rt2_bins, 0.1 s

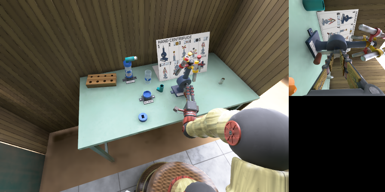R 594 36 98, 100 5 0, 0 1 100, 21. Base. Camera 46 208 712, 57 13 -81, 22 -98 0

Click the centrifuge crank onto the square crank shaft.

0 127 127 128 128 128 128 229 128 128 128
